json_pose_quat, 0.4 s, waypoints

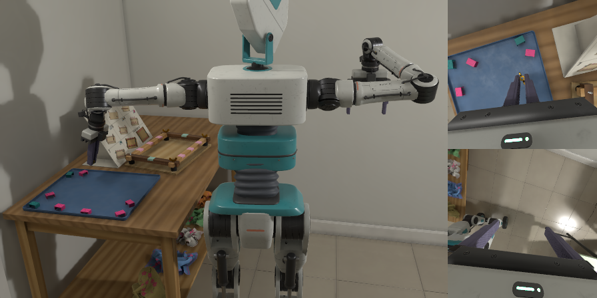R 310 -429 1077, 0 0 -100, 0 -100 0, 128. L 256 727 860, 7 28 -96, 97 -25 0, 13. Base. Camera -1459 -46 1623, 92 10 -38, 10 -99 -3
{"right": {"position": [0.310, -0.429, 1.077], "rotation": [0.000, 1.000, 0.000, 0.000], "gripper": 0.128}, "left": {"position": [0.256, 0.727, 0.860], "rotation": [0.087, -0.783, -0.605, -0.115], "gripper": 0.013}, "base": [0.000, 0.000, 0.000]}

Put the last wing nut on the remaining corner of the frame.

{"left": {"position": [0.384, 0.638, 0.880], "rotation": [0.084, -0.788, -0.599, -0.116], "gripper": 0.000}}
